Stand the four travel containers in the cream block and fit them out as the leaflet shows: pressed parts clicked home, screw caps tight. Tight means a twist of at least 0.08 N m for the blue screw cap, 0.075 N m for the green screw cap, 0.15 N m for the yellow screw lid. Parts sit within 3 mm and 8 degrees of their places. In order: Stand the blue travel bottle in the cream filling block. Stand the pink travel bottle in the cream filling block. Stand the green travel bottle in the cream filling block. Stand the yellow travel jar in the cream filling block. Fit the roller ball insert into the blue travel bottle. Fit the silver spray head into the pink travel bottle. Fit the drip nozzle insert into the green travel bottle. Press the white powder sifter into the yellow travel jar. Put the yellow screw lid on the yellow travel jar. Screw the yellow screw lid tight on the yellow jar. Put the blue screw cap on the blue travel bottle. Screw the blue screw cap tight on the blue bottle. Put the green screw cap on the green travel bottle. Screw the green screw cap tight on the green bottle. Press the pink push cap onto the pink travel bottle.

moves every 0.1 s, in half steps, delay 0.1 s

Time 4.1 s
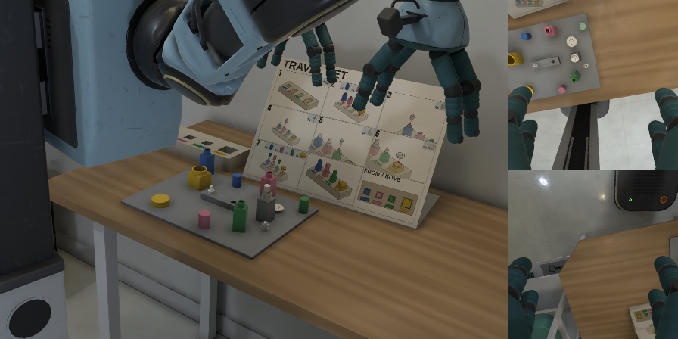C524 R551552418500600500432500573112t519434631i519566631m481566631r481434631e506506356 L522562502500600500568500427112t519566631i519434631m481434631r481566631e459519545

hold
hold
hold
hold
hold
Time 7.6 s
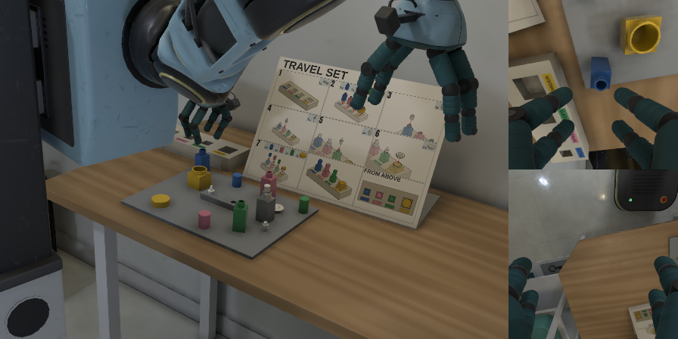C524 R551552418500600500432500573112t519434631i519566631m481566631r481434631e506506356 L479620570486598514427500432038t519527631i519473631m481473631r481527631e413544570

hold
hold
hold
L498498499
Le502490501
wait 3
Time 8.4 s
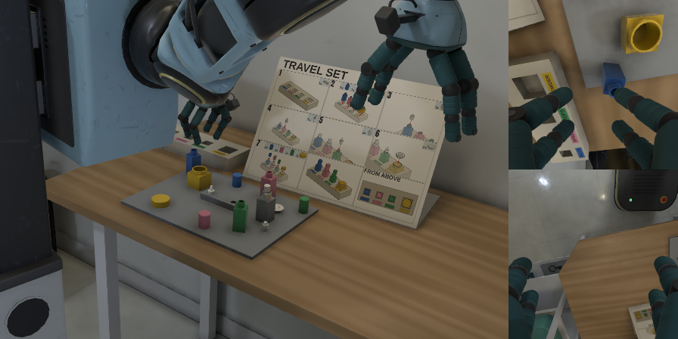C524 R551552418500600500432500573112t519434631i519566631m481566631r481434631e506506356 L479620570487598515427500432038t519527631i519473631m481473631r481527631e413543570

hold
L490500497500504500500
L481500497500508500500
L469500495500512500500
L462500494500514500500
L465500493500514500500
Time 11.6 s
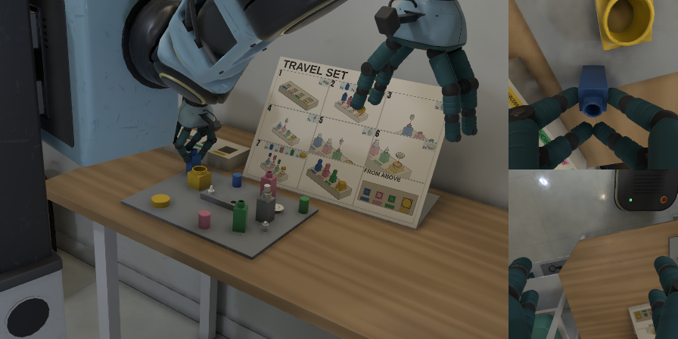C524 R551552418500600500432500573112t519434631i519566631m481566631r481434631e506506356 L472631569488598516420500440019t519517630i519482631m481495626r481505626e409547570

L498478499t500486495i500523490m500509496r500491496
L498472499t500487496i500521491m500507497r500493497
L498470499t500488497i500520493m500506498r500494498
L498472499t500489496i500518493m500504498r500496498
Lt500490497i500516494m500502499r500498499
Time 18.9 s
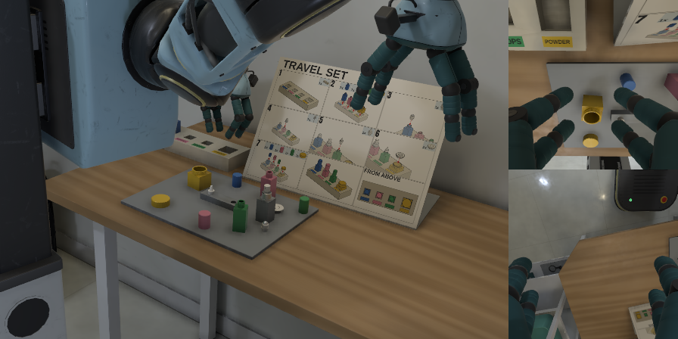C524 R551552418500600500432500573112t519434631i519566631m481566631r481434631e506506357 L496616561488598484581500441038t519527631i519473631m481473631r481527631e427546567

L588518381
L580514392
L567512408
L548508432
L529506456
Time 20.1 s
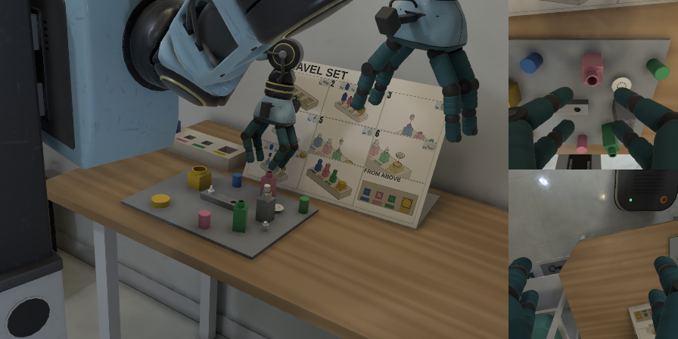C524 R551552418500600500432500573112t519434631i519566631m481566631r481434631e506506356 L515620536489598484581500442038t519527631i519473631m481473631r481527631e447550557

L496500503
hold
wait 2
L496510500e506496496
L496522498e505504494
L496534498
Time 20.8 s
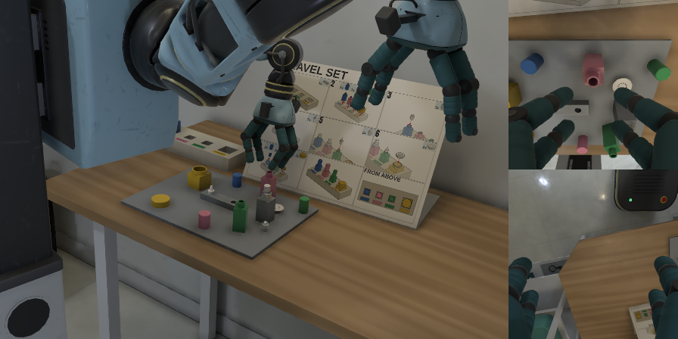C524 R551552418500600500432500573112t519434631i519566631m481566631r481434631e506506356 L515620536489598484581500442038t519527631i519473631m481473631r481527631e447550557

L497540501
L497540501500498500500
L497536501
L496530498
L496520500
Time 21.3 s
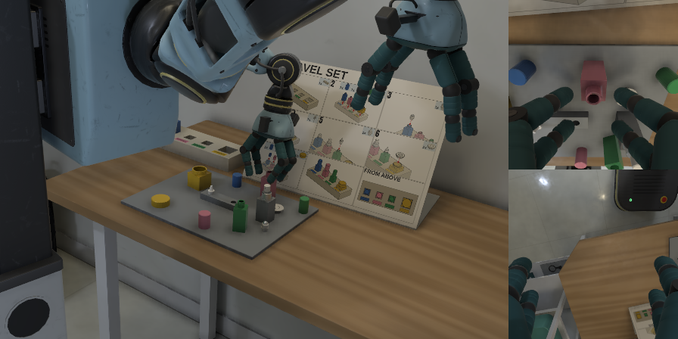C524 R551552418500600500432500573112t519434631i519566631m481566631r481434631e506506356 L515629536488598483582500442038t519527631i519473631m481473631r481527631e448554555

L497512501
hold
hold
Lt500494500i500506500m500505500r500495500
hold
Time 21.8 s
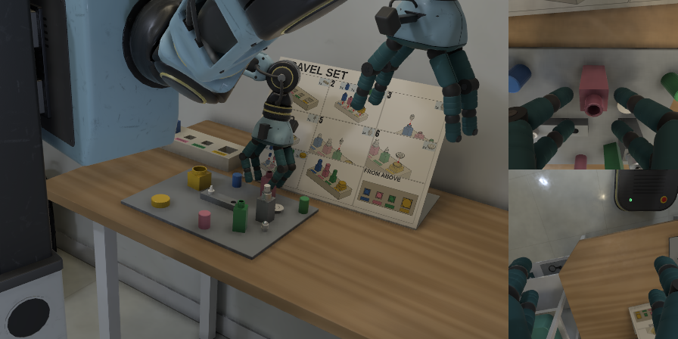C524 R551552418500600500432500573112t519434631i519566631m481566631r481434631e506506356 L515631536488598484582500442037t519527631i519473631m481473631r481527631e448554555

Lm500505500r500495500
Lt500494500i500506500m500505500r500495500
Lm500505500r500495500
Lt500499500i500502500m500501500r500499500
Lt500491496i500515494m500514495r500486495
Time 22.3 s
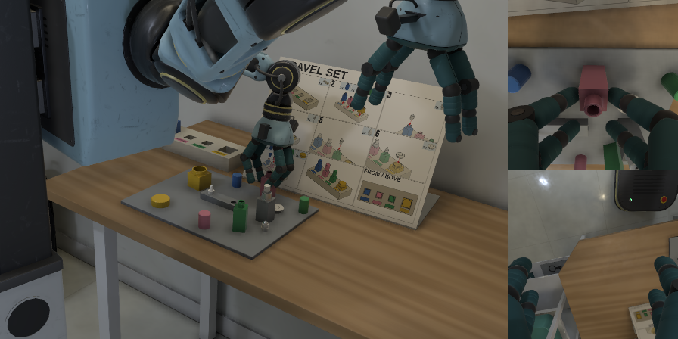C524 R551552418500600500432500573112t519434631i519566631m481566631r481434631e506506356 L515631536488598484582500442023t519519632i519480632m481480631r481519631e448554555

Lt500483492i500527487m500525488r500475488
Lt500482492i500528486m500525488r500475488
L497494501t500483494i500526488m500515493r500485493
L498488499t500486495i500523490m500507497r500493497
L498478499t500488496i500521492m500505499r500495499
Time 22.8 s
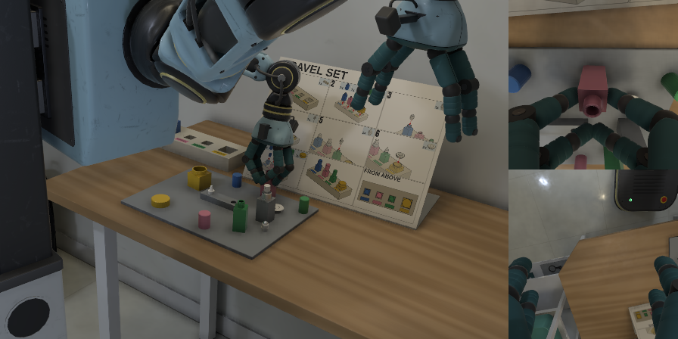C524 R551552418500600500432500573112t519434631i519566631m481566631r481434631e506506356 L515631536488598484582500442019t519517630i519482631m481494626r481506626e448554555

L498470499t500489496i500518493m500503499r500497499
L497468501t500490497i500516494m500501500r500498500
L497470501t500492498i500514495m500499500r500501500
Lt500493498i500513496m500498501r500502501
Lt500494498i500511496m500497501r500503501
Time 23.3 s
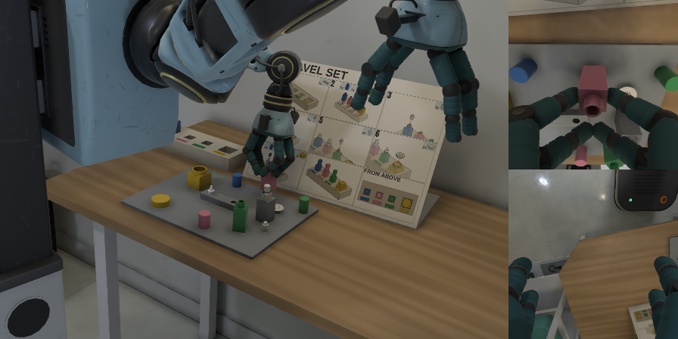C524 R551552418500600500432500573112t519434631i519566631m481566631r481434631e506506356 L515625536489598484582500442020t519518631i519482631m481493627r481507627e447551556

Li500510497m500496501r500503501
Lt500495498i500509497m500496501r500504501
Lt500495499m500497501
L496496500t500493498i500512496m500502500r500499500
L491488509500498500500t500490497i500516494m500506498r500494498
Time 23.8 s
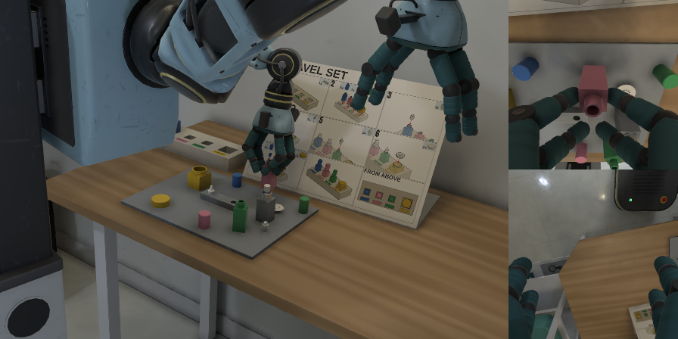C524 R551552418500600500432500573112t519434631i519566631m481566631r481434631e506506356 L515625536488598484582500442021t519518631i519482631m481489628r481511628e448551556

L482478522500492500500t500489496i500517493m500507497r500493497
L464476553500474500500t500490497i500516494m500504498r500496498
L444476584500454500500t500492497i500513495m500499500r500501500
L430484606500436500500t500493498i500511496m500497501r500503501
L425488612500424500500t500494499i500510497m500496502r500503502
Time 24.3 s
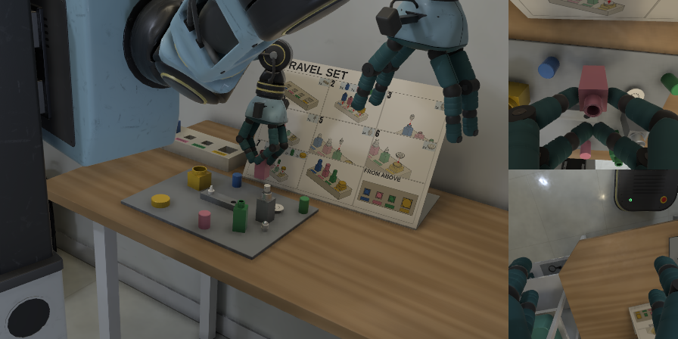C524 R551552418500600500432500573112t519434631i519566631m481566631r481434631e506506356 L508621546492598482591500458020t519518631i519482631m481492627r481507627e436549563

L427492613500418500500
L429494612499416502500t500494498
L431494613499416502500i500509497r500502500
L431494613499416502500t500496499i500507498m500497501r500503501
L432494616500416500500t500497499i500506498m500496501r500505501
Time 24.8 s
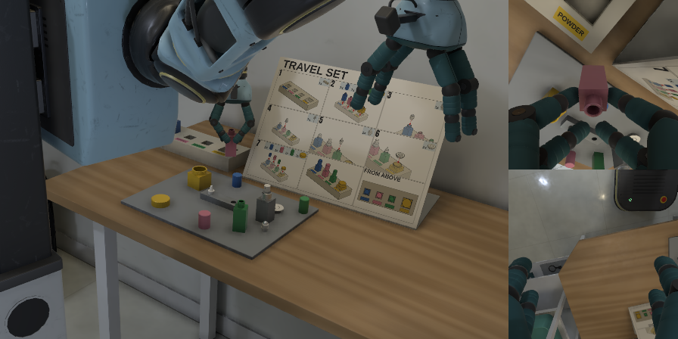C524 R551552418500600500432500573112t519434631i519566631m481566631r481434631e506506356 L494619568502598480599500512020t519518631i519482631m481489629r481510629e419548569

L432496616502418501500r500503501
L430496615502424501500t500496499i500507498m500499500r500501500
L432498611502430501500t500493498i500510497m500503499r500497499e456488502
L438502599500442500500t500491497i500514495m500507497r500493497
L449508582500454500500m500507498
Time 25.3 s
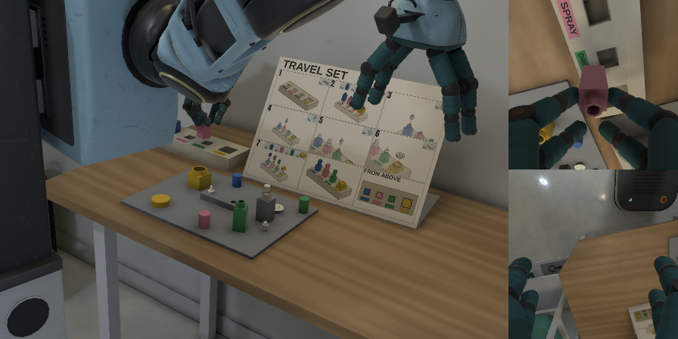C524 R551552418500600500432500573112t519434631i519566631m481566631r481434631e506506356 L478619595514598485572500569021t519518631i519482631m481487629r481512629e403545570

L466514554502472501500
L477516531502486501500t500493498i500512496m500501500r500499500
L489512512t500494498i500511496m500497501r500502501
Lt500495499i500509497m500496502r500504502
Lt500496499i500508498m500495502r500505502
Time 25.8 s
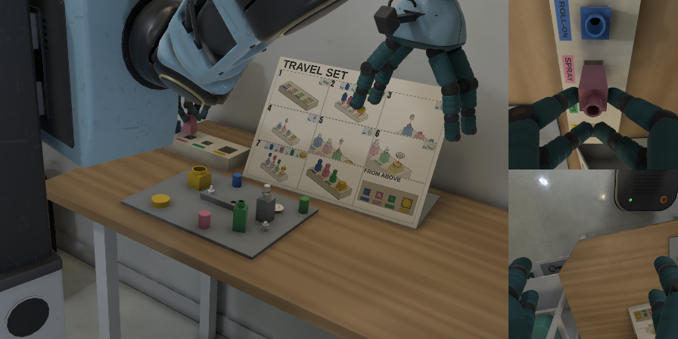C524 R551552418500600500432500573112t519434631i519566631m481566631r481434631e506506356 L472622605516598488559501581020t519518631i519482631m481491628r481508627e402546569

hold
Li500507498m500497501r500503501
Lt500496499i500506498m500497501r500502501
hold
Li500507498m500499500
L501498498t500495499i500508498m500501500
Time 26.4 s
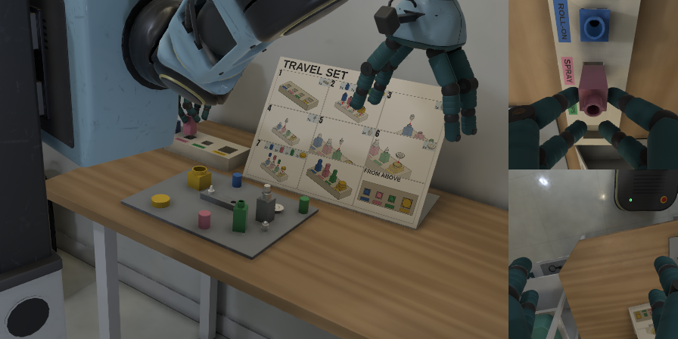C524 R551552418500600500432500573112t519434631i519566631m481566631r481434631e506506356 L472622605516598488559500581021t519518631i519481631m481486630r481513630e402546569

Lr500499500
hold
L499498497t500496499i500507498m500499500r500501500
Lt500497499i500506498m500498500
Li500505498m500497500r500503500
L498500499500498500500i500504499m500497501r500503501
L498504499t500497499i500505499
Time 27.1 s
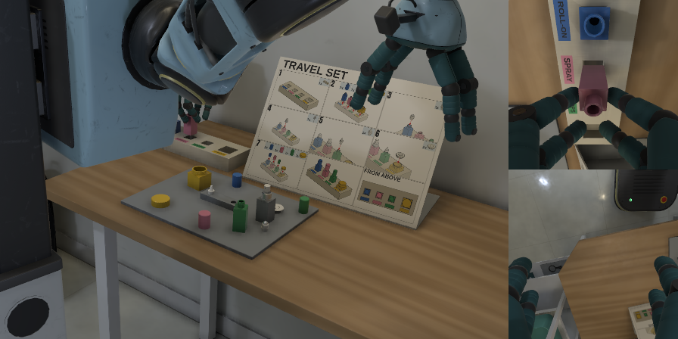C524 R551552418500600500432500573112t519434631i519566631m481566631r481434631e506506356 L472622605516598488559500581021t519519631i519481631m481485630r481515630e402546570

L498510499t500495498i500509497m500503499r500497499
L498512499502498501500t500494498i500511496m500505498r500495498
L498512499
L498512499m500504499r500496499
L499514497t500493498
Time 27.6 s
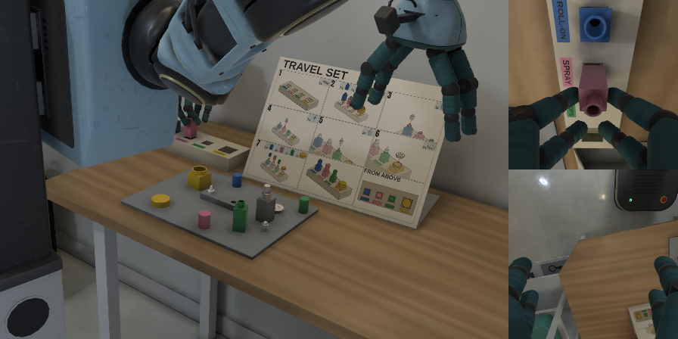C524 R551552418500600500432500573112t519434631i519566631m481566631r481434631e506506356 L472624605516598489558500581020t519518631i519482631m481487629r481512629e403547569

L499516497
L498518499t500494498i500510497m500499500r500501500
L498518499t500495499i500508498m500498501r500502501
L498516499t500496499i500507498m500497501r500503501
L499512497m500497501r500503501
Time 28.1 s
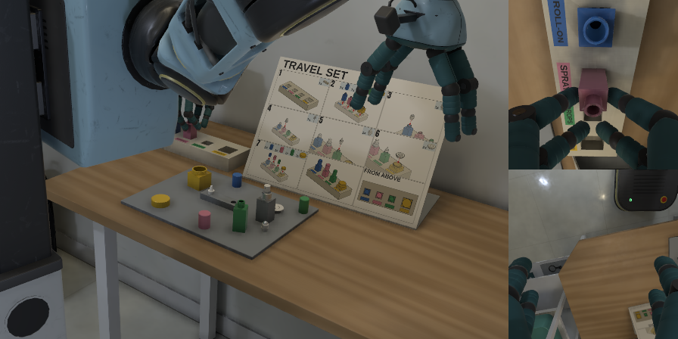C524 R551552418500600500432500573112t519434631i519566631m481566631r481434631e506506356 L472627605516598489558500581021t519518631i519481631m481489629r481511629e404549569

L498508499t500497499i500506498m500497501r500503501
Li500505499m500497501r500503501
Li500506498
Lt500495499i500508498m500501500r500499500
Lt500494498i500509497m500503499r500497499
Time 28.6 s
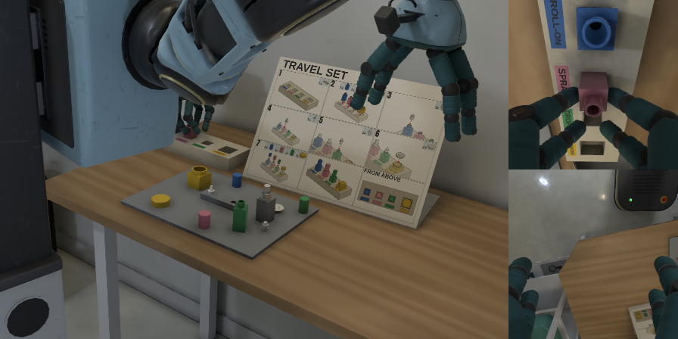C524 R551552418500600500432500573112t519434631i519566631m481566631r481434631e506506356 L472629605516598489558500581021t519519631i519481631m481485630r481515630e404549569

Li500510497m500504499r500496499
Lt500497499i500505498m500501499r500499499
Lt500501500i500499500m500498500r500502500
Lt500503500i500498500m500495501r500505501
Lt500505500i500496500m500493501r500507501
Lt500506500i500494500m500491501r500509501
Lt500504500i500495500r500508501
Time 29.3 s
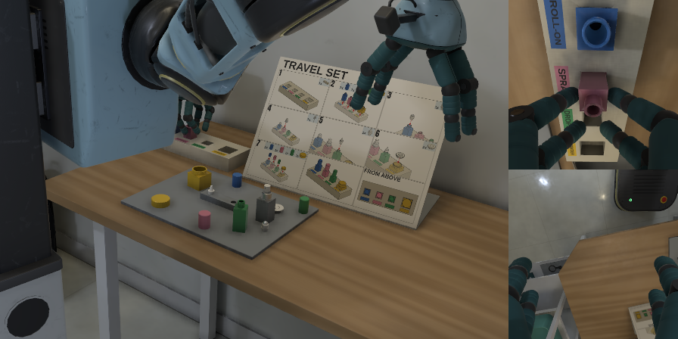C524 R551552418500600500432500573112t519434631i519566631m481566631r481434631e506506356 L472629605516598489558500581026t519521631i519479631m481484630r481516630e405549569

Li500497500m500494501r500506501
hold
L499490497
L499476497i500501500
L505458478501504498500r500501500
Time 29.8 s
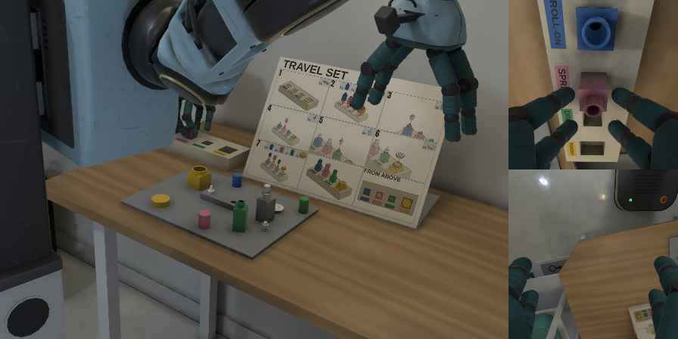C524 R551552418500600500432500573112t519434631i519566631m481566631r481434631e506506356 L472629605516598489558500581034t519525631i519475631m481476631r481524631e404549569

L514448442498512499500
L524450405498524499500t500502500i500498500m500497500r500503500
L532464377500532500500r500503500
L535480365500538500500
L536492359497542501500
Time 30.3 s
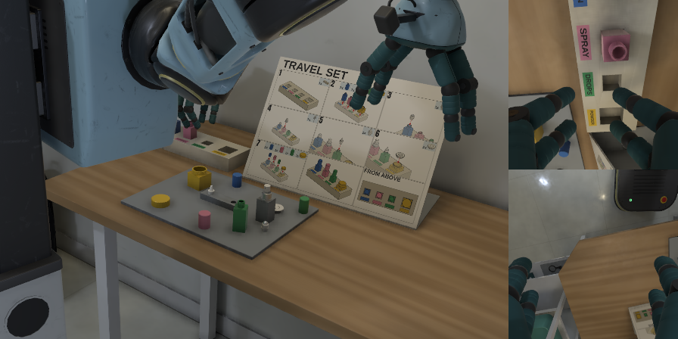C524 R551552418500600500432500573112t519434631i519566631m481566631r481434631e506506356 L476620592515598488567499575036t519526631i519474631m481474631r481526631e400546569

L535498356497546501500
L535500356497548501500e539498502
L534500358498548499500
L534500358498550499500
L533500357498550499500
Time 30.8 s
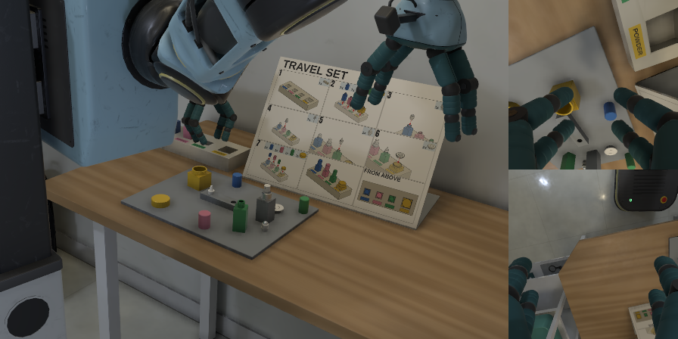C524 R551552418500600500432500573112t519434631i519566631m481566631r481434631e506506357 L484619562510598484587500549037t519527631i519473631m481473631r481527631e405545570

L533500357497550501500
L534500358497548501500
L534500358498548499500
L533500360498546499500
L533500360498544499500
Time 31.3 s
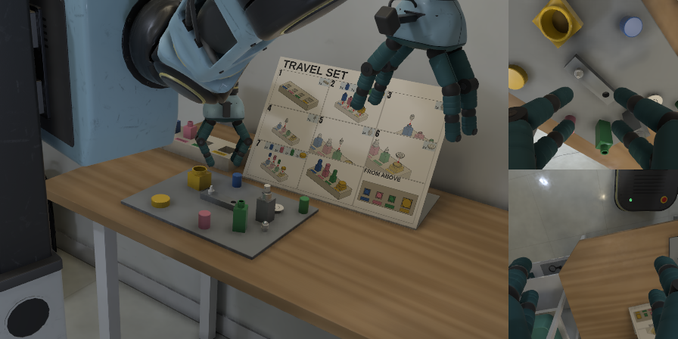C524 R551552418500600500432500573112t519434631i519566631m481566631r481434631e506506356 L494619528502598481599500510037t519527631i519473631m481473631r481527631e426549567

L533500366498538499500
L530500380498532499500e591506454
L522500408501522498500e570506459
L515498436501512498500e546502472
L507498463e528504481
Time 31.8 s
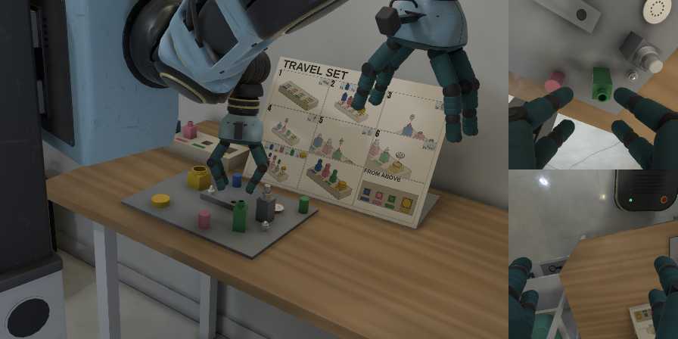C524 R551552418500600500432500573112t519434631i519566631m481566631r481434631e506506356 L501620502497598481599501485037t519527631i519473631m481473631r481527631e444551558

L502498483498502499500
hold
hold
hold
hold
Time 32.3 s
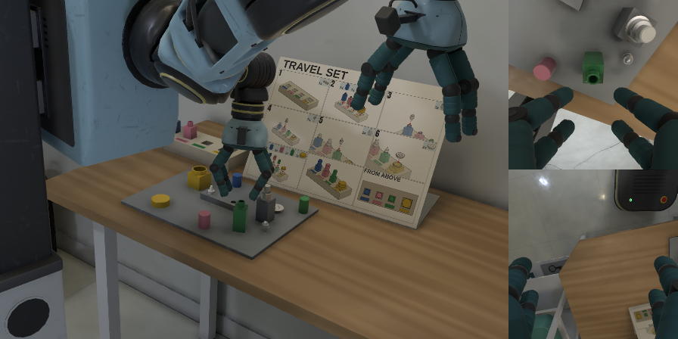C524 R551552418500600500432500573112t519434631i519566631m481566631r481434631e506506356 L502620499497598481599500483037t519527631i519473631m481473631r481527631e446551557

hold
L496500503
hold
hold
L497500501
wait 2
L497510501
L497524501
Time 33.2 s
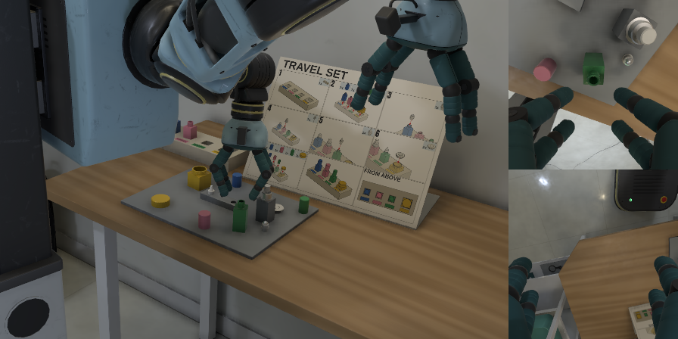C524 R551552418500600500432500573112t519434631i519566631m481566631r481434631e506506356 L502620499497598481599500484037t519527631i519473631m481473631r481527631e445551558

L497536501
L497540501
L497540501
L497536501
L498530499
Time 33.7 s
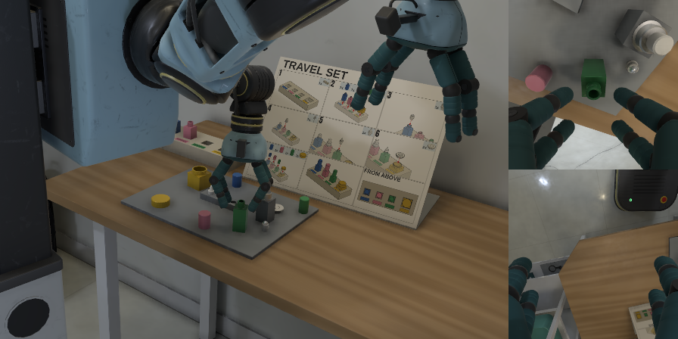C524 R551552418500600500432500573112t519434631i519566631m481566631r481434631e506506356 L502628500496598481599500483037t519527631i519473631m481473631r481527631e446555556

L498522499
hold
hold
hold
Lt500495500i500506500m500505500r500495500
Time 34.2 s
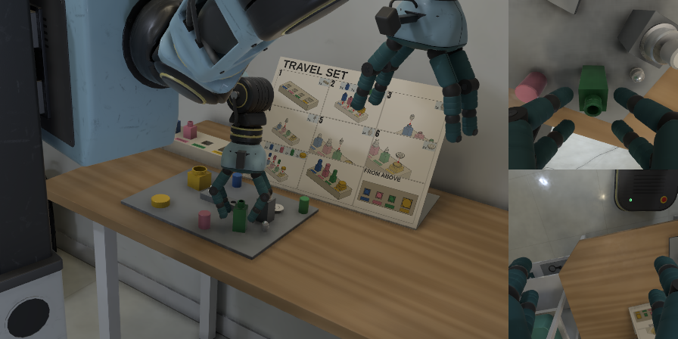C524 R551552418500600500432500573112t519434631i519566631m481566631r481434631e506506356 L502631499497598481599500483037t519527631i519473631m481473631r481527631e446557556

hold
Lt500495500m500505500r500495500
Lt500495500i500506500m500505500r500495500
Lt500495500m500505500r500495500
Lt500497499i500505499m500504499r500496499
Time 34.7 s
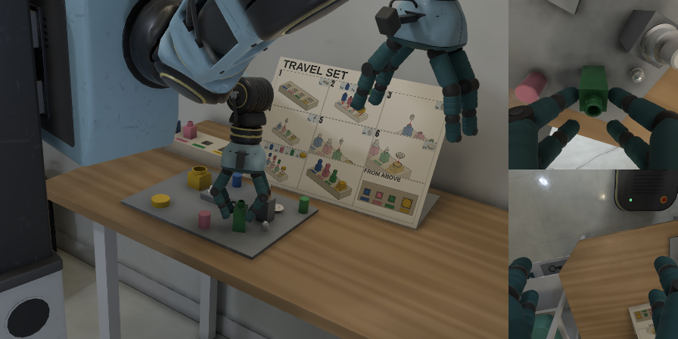C524 R551552418500600500432500573112t519434631i519566631m481566631r481434631e506506356 L502631499497598481599500484023t519520631i519480632m481480631r481520631e446557556

Lt500489496i500517493m500516494r500484494
Lt500482492i500528486m500526488r500474488
Li500528486m500524488r500476488
L497494501t500482493i500527487m500515493r500485493
L497488501t500485494i500524489m500509496r500491496
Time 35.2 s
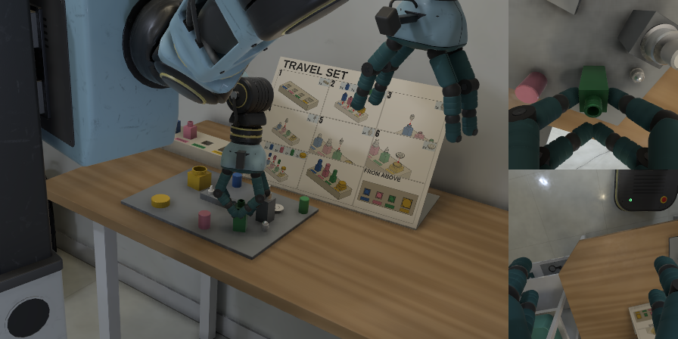C524 R551552418500600500432500573112t519434631i519566631m481566631r481434631e506506356 L502631499497598480599500483019t519518630i519483631m481494626r481506626e446557556

L497478501t500486495i500522491m500507497r500493497
L498472499t500488496i500520492m500505498r500495498
L498470499t500489497i500519493m500504499r500496499
L498472499t500490497i500517493m500503499r500497499
Lt500490497i500516494m500502499r500498499
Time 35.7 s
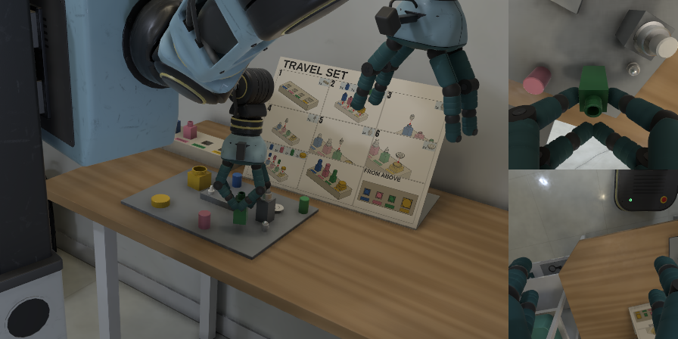C524 R551552418500600500432500573112t519434631i519566631m481566631r481434631e506506356 L502627499497598481599500483020t519518630i519482631m481494627r481506627e446555557

L496490500t500492497i500514495m500499500r500501500
Lt500493498i500512496m500498501r500502501
L497498501t500494498i500510497m500497501r500503501
hold
L498498504
L494498515i500511496
